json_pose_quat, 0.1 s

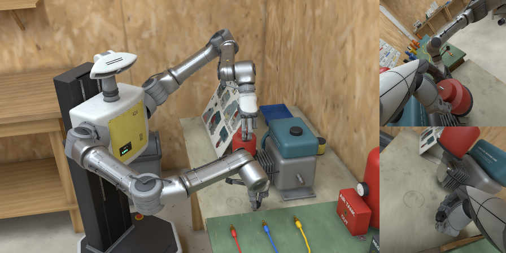R 694 12 36, 0 0 -100, -15 99 0, 26, tips 15 27 134, 26 69 135, 7 71 135, -11 47 60. L 582 146 243, 0 0 -100, -57 82 0, 65, tips 12 -10 134, 26 -91 135, 7 -92 135, -11 -44 72. Base. Camera 1143 -1070 1045, -48 72 -50, 85 53 -5
{"right": {"position": [0.694, 0.012, 0.036], "rotation": [0.001, 0.075, -0.997, 0.002], "gripper": 0.026, "thumb": [0.015, 0.027, 0.134], "index": [0.026, 0.069, 0.135], "middle": [0.007, 0.071, 0.135], "ring": [-0.011, 0.047, 0.060]}, "left": {"position": [0.582, 0.146, 0.243], "rotation": [0.001, 0.299, -0.954, 0.000], "gripper": 0.065, "thumb": [0.012, -0.010, 0.134], "index": [0.026, -0.091, 0.135], "middle": [0.007, -0.092, 0.135], "ring": [-0.011, -0.044, 0.072]}, "base": [0.000, 0.000, 0.000]}

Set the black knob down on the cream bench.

{"right": {"position": [0.695, 0.012, 0.021], "rotation": [-0.002, 0.074, -0.997, 0.001], "gripper": 0.011, "thumb": [0.013, 0.038, 0.132], "index": [0.025, 0.064, 0.134], "middle": [0.007, 0.066, 0.133], "ring": [-0.011, 0.046, 0.061]}, "left": {"position": [0.582, 0.146, 0.244], "gripper": 0.066, "ring": [-0.010, -0.044, 0.071]}}
